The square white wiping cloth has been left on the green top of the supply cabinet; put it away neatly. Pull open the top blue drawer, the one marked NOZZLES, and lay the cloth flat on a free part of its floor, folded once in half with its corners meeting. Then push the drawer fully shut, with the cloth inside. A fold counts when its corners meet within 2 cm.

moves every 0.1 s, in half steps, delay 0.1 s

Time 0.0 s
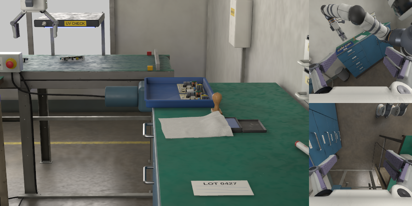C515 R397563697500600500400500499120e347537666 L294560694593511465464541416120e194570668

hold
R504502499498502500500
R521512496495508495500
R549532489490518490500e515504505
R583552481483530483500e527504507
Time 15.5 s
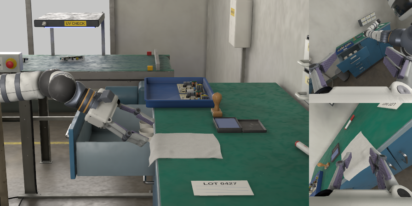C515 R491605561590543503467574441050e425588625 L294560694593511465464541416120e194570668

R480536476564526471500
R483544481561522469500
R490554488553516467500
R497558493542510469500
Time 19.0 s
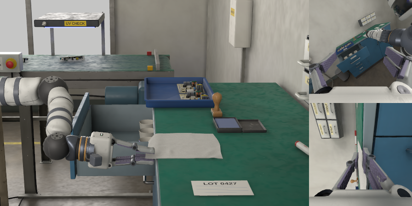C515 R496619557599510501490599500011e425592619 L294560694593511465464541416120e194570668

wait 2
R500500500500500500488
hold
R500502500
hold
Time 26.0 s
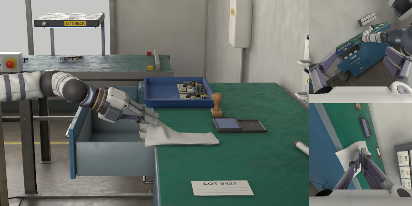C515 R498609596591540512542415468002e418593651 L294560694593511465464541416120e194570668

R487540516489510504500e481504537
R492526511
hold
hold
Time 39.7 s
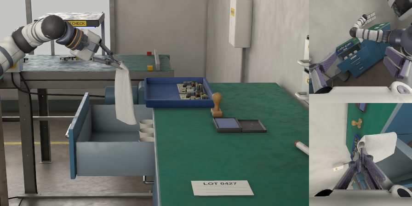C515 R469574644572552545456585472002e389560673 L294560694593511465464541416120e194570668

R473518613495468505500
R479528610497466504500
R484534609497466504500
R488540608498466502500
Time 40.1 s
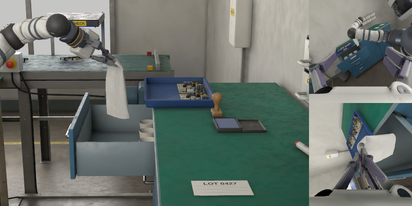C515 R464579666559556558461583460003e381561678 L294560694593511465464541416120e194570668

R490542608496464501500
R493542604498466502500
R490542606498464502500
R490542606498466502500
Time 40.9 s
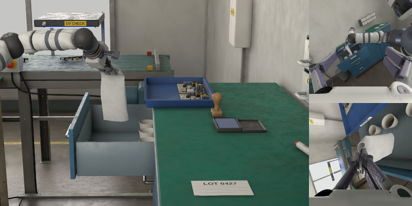C515 R460595709526560575483580442003e381570682 L294560694593511466464541416120e194570668

R494544599498470500500
R497548591498474500500
R501550582498478500500
R502552576498482498500
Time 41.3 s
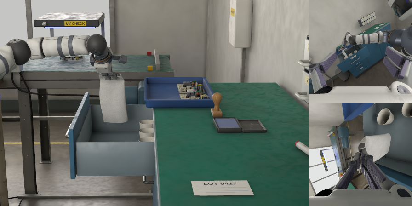C515 R459605729510563577495578438003e387576681 L294560694593511466464541416120e194570668

R505552570498484498500
R506554564498486498500
R509550559498488498500
R507532538500492498500
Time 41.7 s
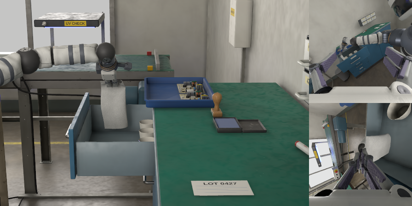C515 R460615743502565576503576435003e396583677 L294560694593511466464541416120e194570668

R503512515
R502500500
hold
hold
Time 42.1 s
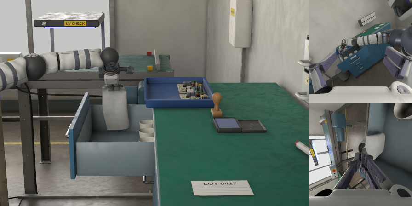C515 R460618746500564576505576436002e398585676 L294560694593511465464541416120e194570668

hold
hold
hold
hold
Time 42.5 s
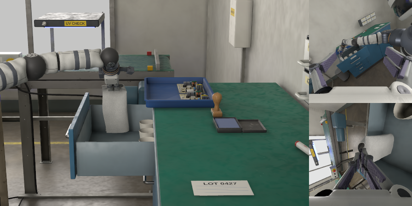C515 R460618746500564577505577436003e398585676 L294560694593511465464541416120e194570668

hold
hold
hold
hold
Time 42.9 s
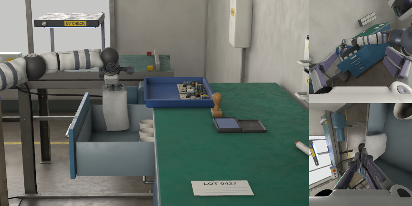C515 R460618746500564577505577436003e398585676 L294560694593511465464541416120e194570668

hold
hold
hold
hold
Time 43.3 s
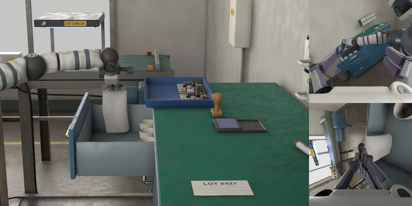C515 R460618746500564577505577436003e398585676 L294560694593511465464541416120e194570668

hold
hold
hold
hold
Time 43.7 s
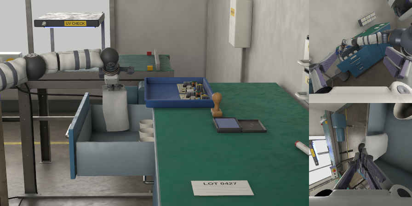C515 R460618746500564577505577436003e398585676 L294560694593511465464541416120e194570668

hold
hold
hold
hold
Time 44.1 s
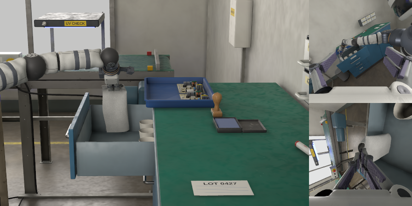C515 R460618746500564577505577436003e398585676 L294560694593511465464541416120e194570668

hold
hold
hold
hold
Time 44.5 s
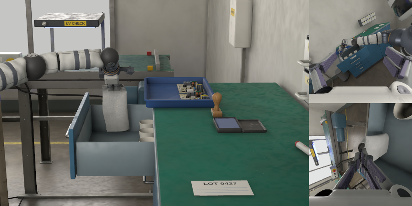C515 R460618746500564577505577436003e398585676 L294560694593511465464541416120e194570668

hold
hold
R499520473496500499500
R498542447492500500500
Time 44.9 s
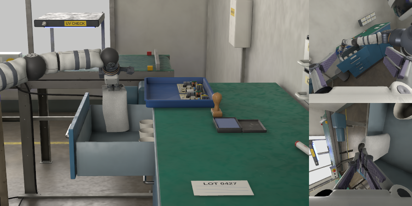C515 R460619744500565576505576435002e397585677 L294560694593511465464541416120e194570668

R496554432490502500500
R495554430490500500500e474526520
R494552432490500500500e485524514
R496552432490500500500e490524508
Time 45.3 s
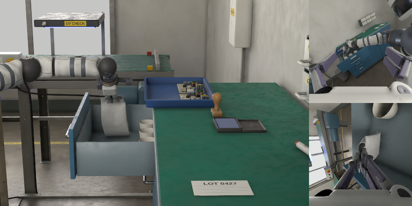C515 R460630731501569572504572431003e392589681 L294560694593511465464541416120e194570668

R497554430489500502500
R497556430487500502500
R497554430488500500500
R495554430488500500500
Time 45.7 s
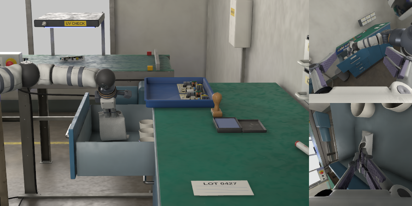C515 R459640717501574567504567426002e391594682 L294560694593511465464541416120e194570668

R495554430490500500500
R495554430489500502500
R497554430489500502500
R497554430489500502500
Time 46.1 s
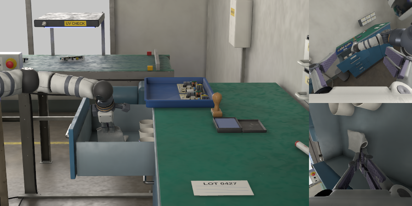C515 R458651703501578562503562422002e391599681 L294560694593511465464541416120e194570668

R498550435490500500500
R497546440490500500500
R496540446490500500500
R496532457
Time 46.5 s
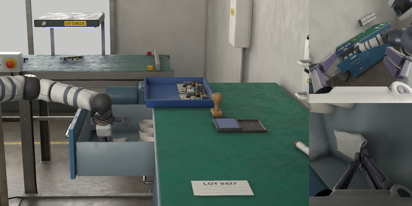C515 R457661691501582558503557418002e393605680 L294560694593511465464541416120e194570668

R499520473
R500508490498500500500
hold
hold
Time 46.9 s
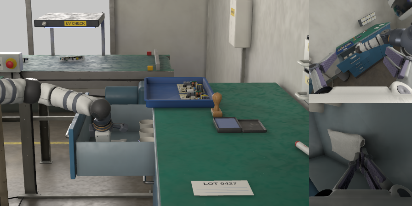C515 R457663687502583556503556417002e393606679 L294560694593511465464541416120e194570668

hold
R500498500500500500519
R500496498
R500490488
R500484476
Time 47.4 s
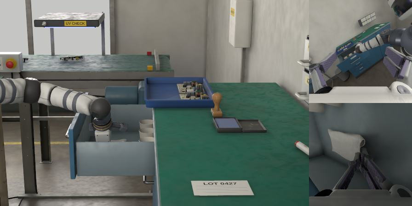C515 R457662686502583556503556417002e394606679 L294560694593511465464541416120e194570668

R500468469e511480496
R499454471e513460498
R500434480e510436500
R500422488e506420499
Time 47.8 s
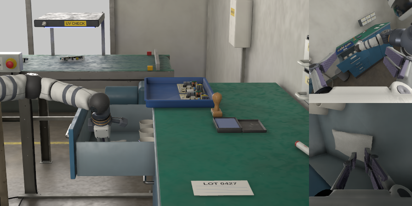C515 R457653681502583556503556417022e396599679 L294560694593511465464541416120e194570668

R500414492e505414495
R500420492e501416492
R501448494e501446494
R500478498e501476494
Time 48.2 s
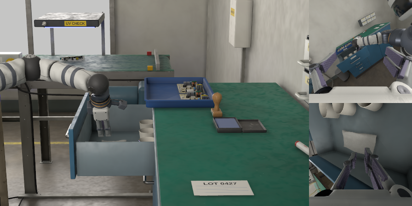C515 R457638679502583556503556417022e396583677 L294560694593511465464541416120e194570668

hold
hold
hold
R500462512494498497490e486462501
R498422522491494492485e473444505
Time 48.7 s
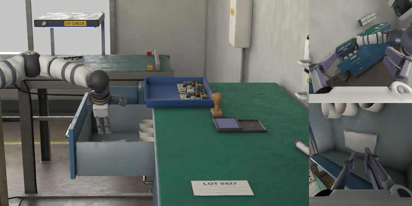C515 R457638679502583556503556417022e395581677 L294560694593511465464541416120e194570668

R488400530488494488500e455432510
R477410536488494488478e446442514
R455432546488494488500
R431462552488492488500
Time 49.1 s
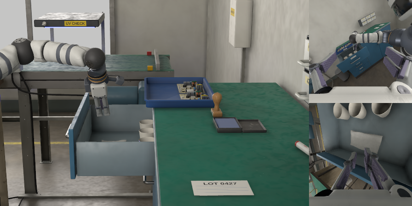C515 R454619686506587549511548413006e384569681 L294560694593511465464541416120e194570668

R416484558490492488500
R412496559492494490500
R412502557491494492500
R412506555491494492500
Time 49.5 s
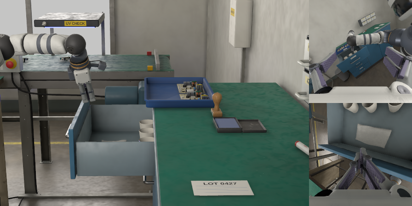C515 R437616697512589544518541411000e363571689 L294560694593511465464541416120e194570668

R421520550491494492500
R435536543491496494500
R455552534493496497500
R471558523496498497500
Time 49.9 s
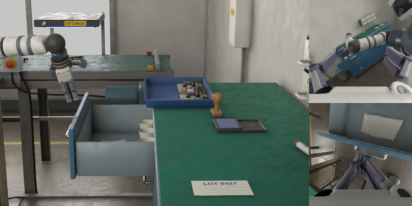C515 R423621707516591538523534409000e346578691 L294560694593511465464541416120e194570668

R483562517498498498500
R486560512498498498500
R491540506
R495516503
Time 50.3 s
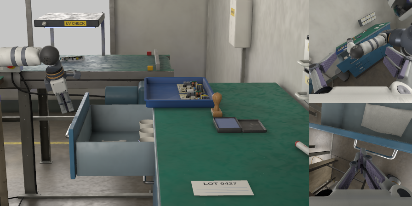C515 R419633710517591537525532409000e342584692 L294560694593511465464541416120e194570668

hold
hold
hold
R516500499500500498500
R531502500501502496500
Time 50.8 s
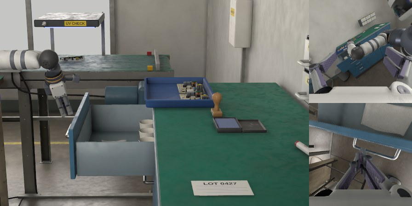C515 R419633710517591537525532409000e342585692 L294560694593511465464541416120e194570668

R540504501499502494500e526514505
R544504502500504492500
R555504502502504488500
R569506503503506482500
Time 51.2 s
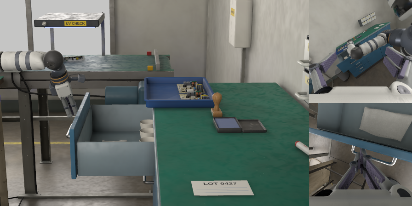C515 R427634710522591537525531408000e348587693 L294560694593511465464541416120e194570668

R577506502502508476500
R579508503504512470500
R579508503505514464500
R577508504505514462500
